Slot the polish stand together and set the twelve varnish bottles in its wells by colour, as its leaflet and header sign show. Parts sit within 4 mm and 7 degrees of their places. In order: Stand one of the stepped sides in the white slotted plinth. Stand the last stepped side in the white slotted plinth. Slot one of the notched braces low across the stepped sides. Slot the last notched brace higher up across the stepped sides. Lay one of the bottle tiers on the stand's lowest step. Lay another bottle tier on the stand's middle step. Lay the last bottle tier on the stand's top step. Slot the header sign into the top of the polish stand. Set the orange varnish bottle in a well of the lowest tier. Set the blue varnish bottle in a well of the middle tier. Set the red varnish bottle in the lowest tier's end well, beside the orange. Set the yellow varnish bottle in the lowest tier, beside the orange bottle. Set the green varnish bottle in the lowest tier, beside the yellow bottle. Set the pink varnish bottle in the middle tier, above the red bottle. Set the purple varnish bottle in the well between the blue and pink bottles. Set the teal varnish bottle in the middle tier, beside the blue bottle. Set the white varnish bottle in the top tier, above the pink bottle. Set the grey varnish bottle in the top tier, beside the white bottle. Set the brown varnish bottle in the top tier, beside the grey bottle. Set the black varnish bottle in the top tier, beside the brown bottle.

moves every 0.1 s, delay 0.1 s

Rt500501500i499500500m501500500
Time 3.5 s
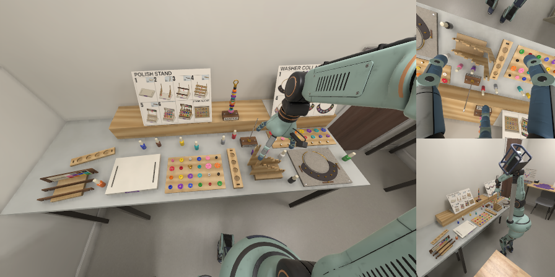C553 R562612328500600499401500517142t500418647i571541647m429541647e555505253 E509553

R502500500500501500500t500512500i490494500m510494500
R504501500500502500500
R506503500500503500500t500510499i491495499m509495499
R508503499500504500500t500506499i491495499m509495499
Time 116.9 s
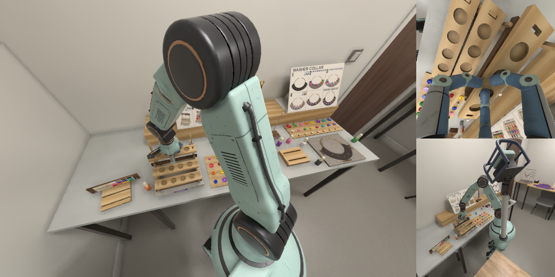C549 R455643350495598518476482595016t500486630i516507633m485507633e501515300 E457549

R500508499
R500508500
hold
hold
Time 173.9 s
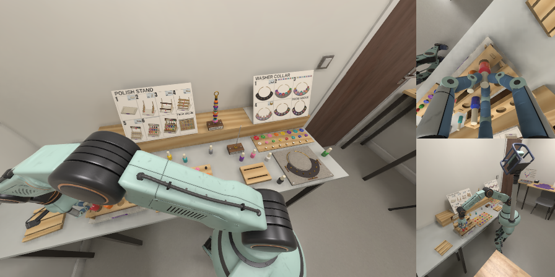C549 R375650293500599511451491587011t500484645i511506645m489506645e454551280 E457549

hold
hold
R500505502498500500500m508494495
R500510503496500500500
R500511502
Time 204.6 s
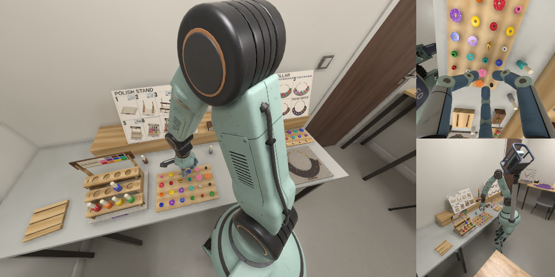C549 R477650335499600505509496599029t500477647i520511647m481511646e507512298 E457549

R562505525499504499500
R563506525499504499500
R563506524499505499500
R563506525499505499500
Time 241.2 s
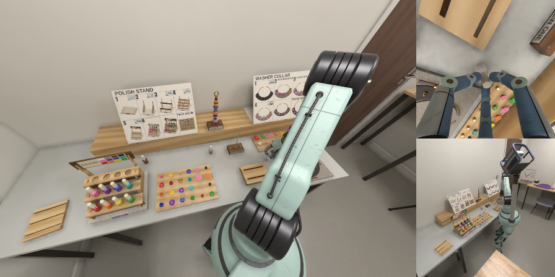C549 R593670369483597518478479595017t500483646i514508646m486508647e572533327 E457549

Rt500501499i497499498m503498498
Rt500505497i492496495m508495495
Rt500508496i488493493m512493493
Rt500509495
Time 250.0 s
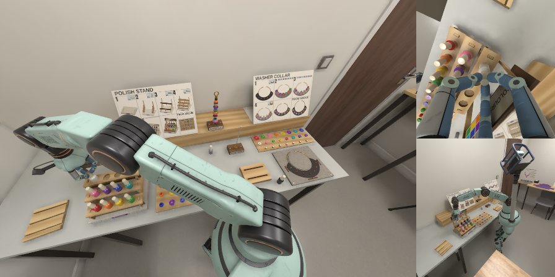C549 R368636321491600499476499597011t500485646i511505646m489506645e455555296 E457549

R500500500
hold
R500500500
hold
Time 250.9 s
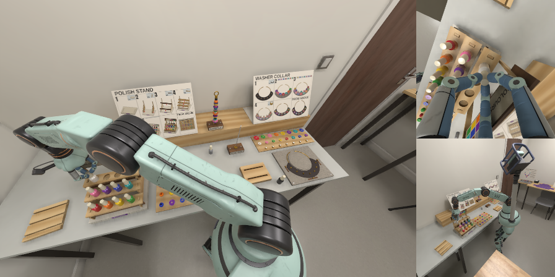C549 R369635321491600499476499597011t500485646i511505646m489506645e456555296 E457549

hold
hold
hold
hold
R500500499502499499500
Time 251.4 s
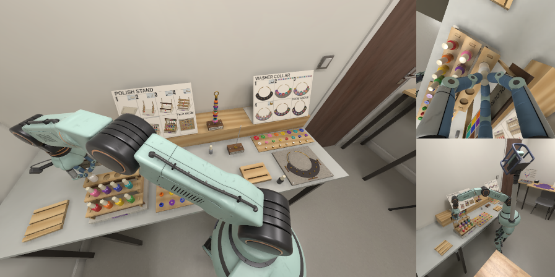C549 R368633321491600499476499597011t500485646i511505646m489506645e456555296 E457549

R499501498504499498500
R499503498
R499505499
R500505500
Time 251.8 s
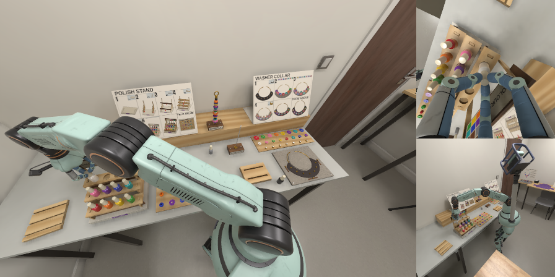C549 R368634321493600503476496597011t500485646i511505646m489506646e455555295 E457549

R500505500
hold
hold
hold
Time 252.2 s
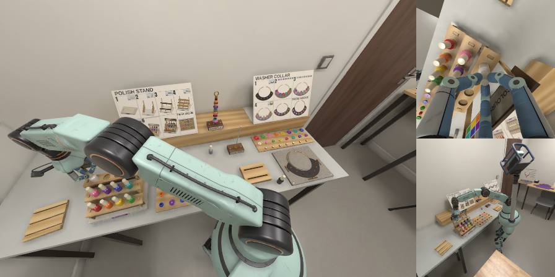C549 R368636321493600503476496597011t500485646i511505646m489506645e455556295 E457549

R500501500t500509496i496495497m504494497
Rt500503499i498498499m502498499
Rt500499500i501500500m499501500
Rt500497500i503501500m497501500
Rt500497500i503501500m497501500
hold
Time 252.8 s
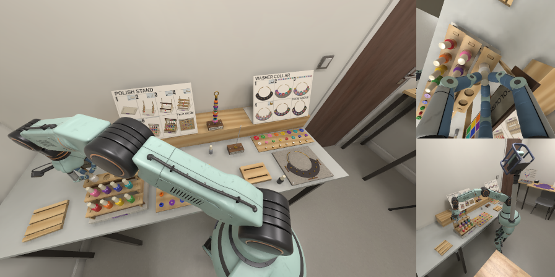C549 R368636321493600503476496597015t500482646i514506646m487507646e455556295 E457549

Rt500501500
Rt500501500
hold
hold
R500491500t500496500i504503500m496503500
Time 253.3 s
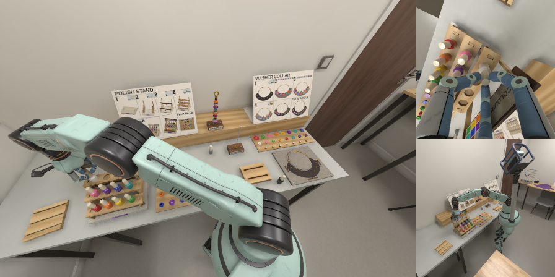C549 R368636321493600503476496597018t500482646i515507646m485508646e455556295 E457549

R501482500i504504500
R504483499m496503501
R510489499t500498501i502502501
R523492500
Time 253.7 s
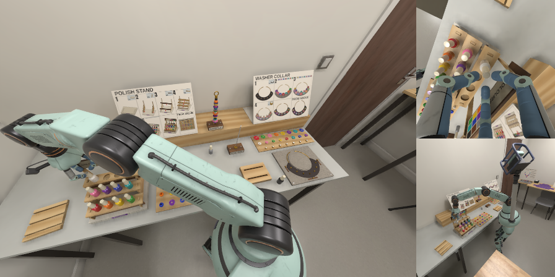C549 R369630320493600503475496597027t500478646i519511646m481511646e456554294 E457549

R537495501501500499500
R551497502
R560500504501500499500
R564502508501500498500
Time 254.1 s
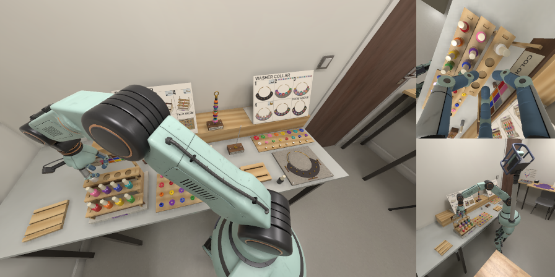C549 R387628321493600504475495597029t500477647i520511647m481511647e467537294 E457549

R565505511
R563508514501501498500
R562510516501501497500
R561511518501500497500
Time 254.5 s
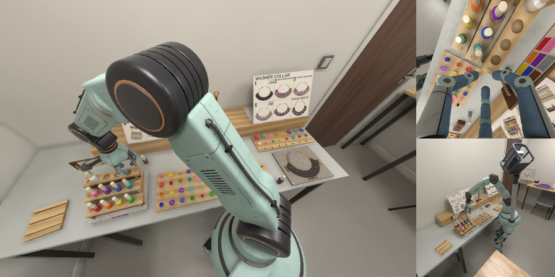C549 R415631326495600506476493597029t500477647i520511647m481511647e484522294 E457549

R560512521501500497500
R558513524
R557515526501500498500
R557516528502500498500
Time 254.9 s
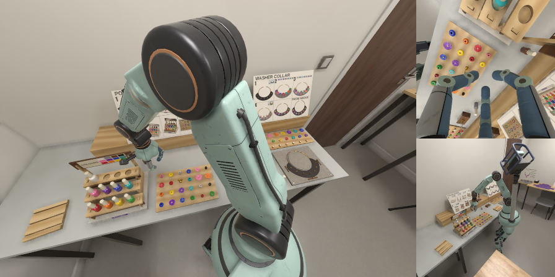C549 R441636336497600507476493597029t500477647i520511647m481511647e496516295 E457549

R555516529502501497500
R554516532502501497500
R553517534
R552517536502500498500
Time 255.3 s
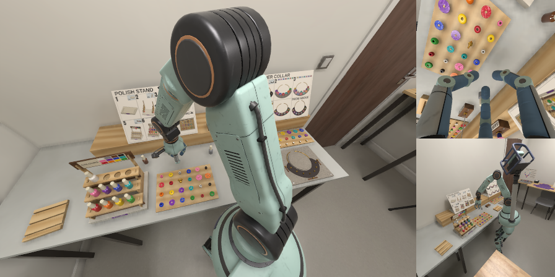C549 R465643349500600509476492597029t500477647i520511647m481511647e503514300 E457549

R550517538502500497500
R547517540
R547518542502500498500
R544517543
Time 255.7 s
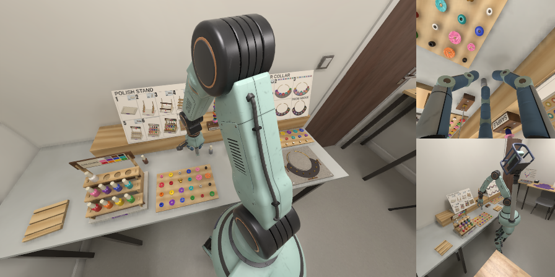C549 R486651365501600510476491597029t500477647i520511647m481511647e508517310 E457549

R540516541
R532513535501501498500
R523510527
R511509515
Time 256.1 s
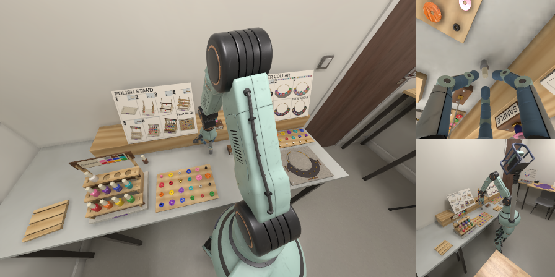C549 R502657380503599511477490597029t500477647i520511647m481511647e513523322 E457549

R504510506
R501506502
R500502501501500500500
hold
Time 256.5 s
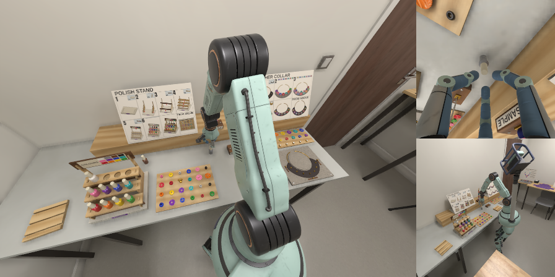C549 R504660383503599511476490597029t500477647i520511647m481511647e514526327 E457549

hold
hold
R500506499
R500512499t500501500i499500500m501500500
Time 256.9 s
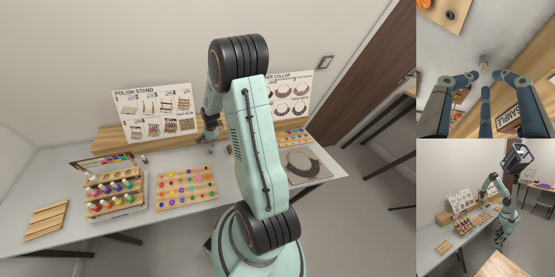C549 R504660383503599512476489597029t500477647i520511647m481511647e514526327 E457549

R500517500t500505498i495497498m505497498
R500520500t500505500i495498500m504498500
R500517500t500503499i496498499m503498499
R500512500t500502501i499499501m501499501
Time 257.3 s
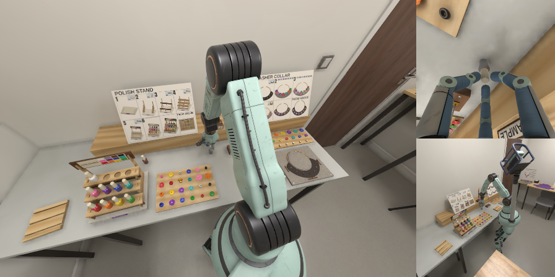C549 R504668383503599512476490597020t500482646i516509646m484509646e513530330 E457549

R499506500t500503499i496498498m504498498
Rt500499500i501500500m499500500
R500500500t500499500i501500500m499500500
Rt500503501i498499501m502499501
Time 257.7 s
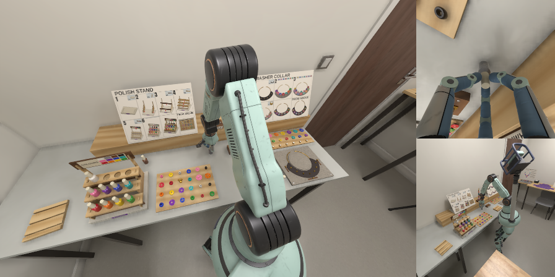C549 R504670383503599512476489597017t500483646i514508646m486508646e512532332 E457549

hold
Rt500505500i496498500
Rt500502499i498499499m502499499
Rt500505497i494497496m506496496
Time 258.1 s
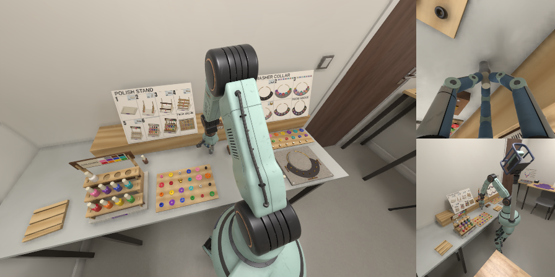C549 R504670383503599512476489597014t500485647i513508647m486508647e512532332 E457549

Rt500508496i491494494m510493494
Rt500506497i493496496m508495496
hold
hold
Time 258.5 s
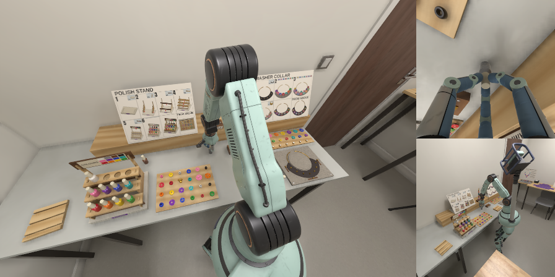C549 R504670383503599512476489597012t500486646i512507646m487507646e512532332 E457549

hold
R499491499
R496481497
R488471489
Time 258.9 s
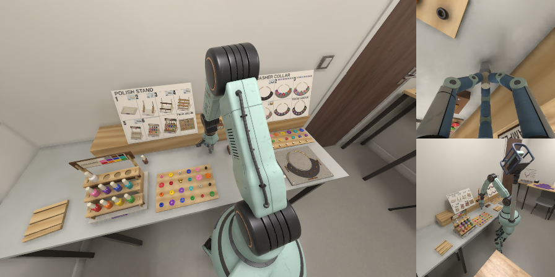C549 R504668383503599512476489597012t500486646i512507646m487507646e512531331 E457549

R477466480
R467465474
R461467469t500507497i492495496m509495495
R457470466t500508496i491495495m510494494
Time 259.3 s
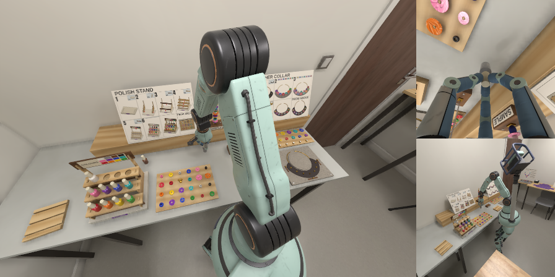C549 R493653374504599512476489597012t500486646i512507646m487507646e510522319 E457549

R456474466i490495495m511494494
R454476466
R453478466
R451479466499499501500
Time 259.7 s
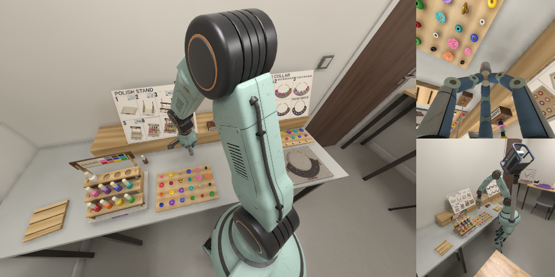C549 R473642359504599513476489597011t500487646i512506645m488507646e507515305 E457549

R450481468
R448483469
R446485470
R445486471
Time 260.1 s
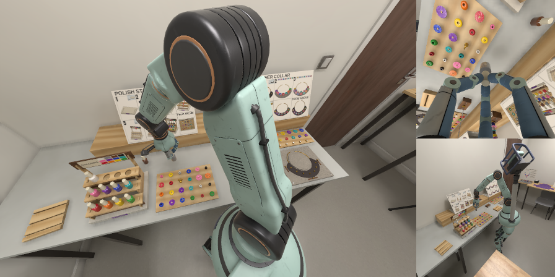C549 R451634345504599513476489596011t500487646i512506645m488507646e502514297 E457549

R445488473
R443490475
R443492476499499501500
R441494478
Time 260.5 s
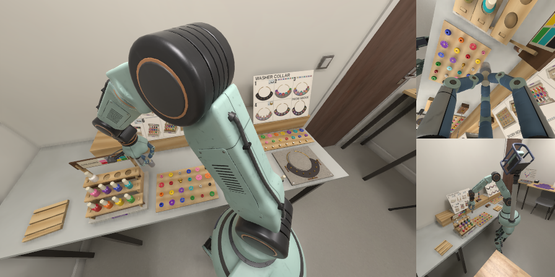C549 R427629334504599512475489596011t500487646i512506645m488507646e492517294 E457549

R441496481
R439498483
R440500486
R444503489
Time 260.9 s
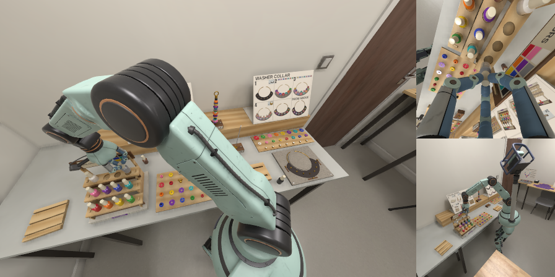C549 R402627326504599512475489596011t500487646i512506645m488507646e477527293 E457549

R449504493
R460505496
R473506498
R486508499
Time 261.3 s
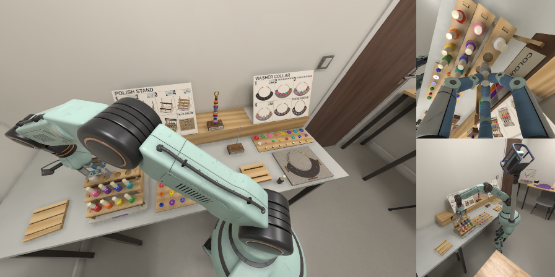C549 R382629323504599512475490596011t500487646i512506645m488507646e462543292 E457549

R495510500t500504498i494498497m508496496
R499506501
hold
Ri493498497
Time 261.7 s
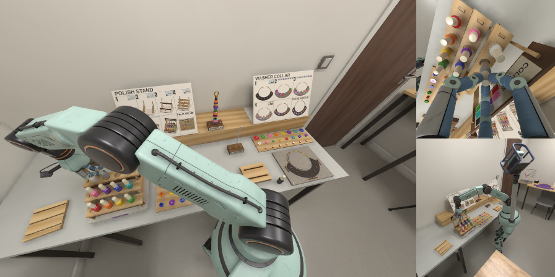C549 R379632323503599512475489596011t500487646i512507646m488507646e459547293 E457549

hold
hold
R500501500498500500500
R499502501496500501500
R499502502495500501500
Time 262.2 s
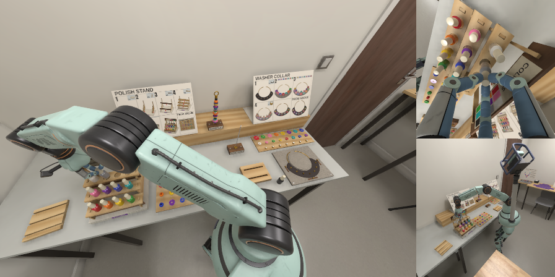C549 R379632323503599510475491596011t500487646i512507646m488507646e459547293 E457549

R499502501496500501500
R500505500497500501500
R500507500
R500507501
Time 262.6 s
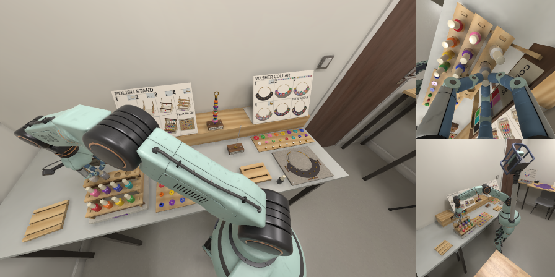C549 R379634323501600505475496597011t500487646i512507646m488507646e459548295 E457549

R500506500
hold
hold
R500502500t500506497i492497496m509495495
Ri491497496m510494494
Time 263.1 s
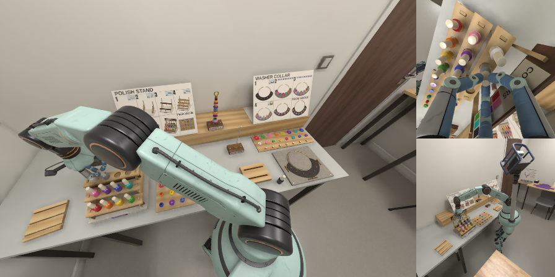C549 R379636323501600505475496597011t500487646i512507646m488507646e459549295 E457549

Rt500505498i492497497m508495496
Rt500501499i498499499m503498499
Rt500499500i501500500m499501500
Rt500496500i503502500m497502500
Rt500496500i503502500m497502500
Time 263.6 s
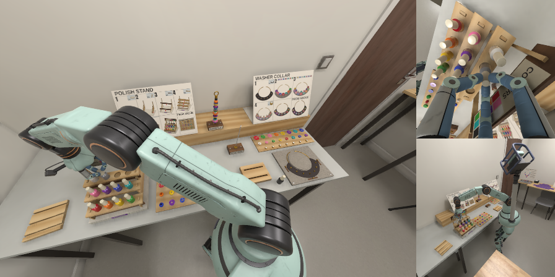C549 R379636323501600505475496597014t500486646i513507646m486508646e459549295 E457549

hold
hold
Rt500499500i501501500
Rt500498501i502501501m499500501
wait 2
R500490500t500496500i503502500m497502500
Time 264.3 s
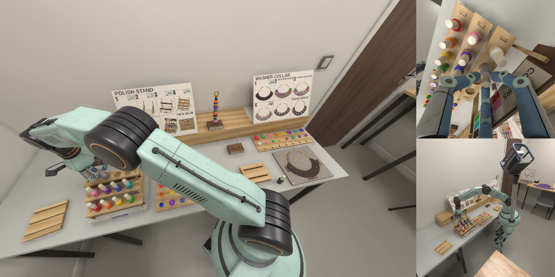C549 R379636323501600505475496597023t500481646i517510646m483510647e459549295 E457549

R501480500
R504473500
R507470503501500500500
R513464512
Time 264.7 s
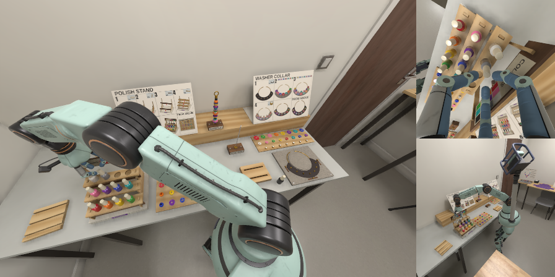C549 R380628323501600505475496597029t500477646i519511646m480511647e460546295 E457549

R518463523501500501500
R520473538502500501500
R520488551503501501500
R518508557
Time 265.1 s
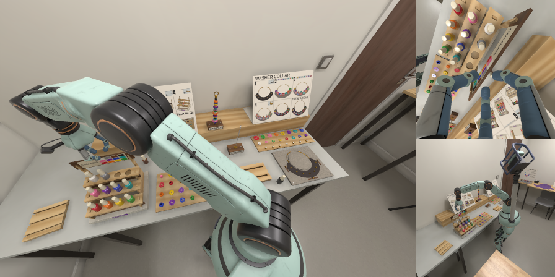C549 R387614336499600507475493597030t500477646i519512646m480512647e467539298 E457549

R517524556502501501500
R517538549503500501500
R518547539503500501500
R517555527502500501500
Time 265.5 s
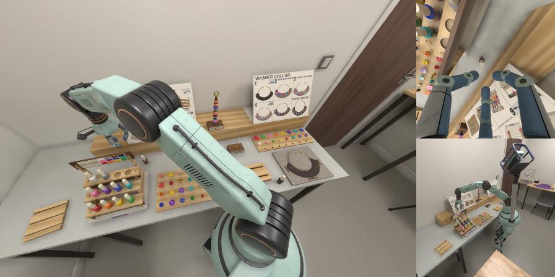C549 R395626358498599510476490597030t500477646i519512646m480512647e470542308 E457549

R517560517502500501500
R514558508
R509551501
R505538500
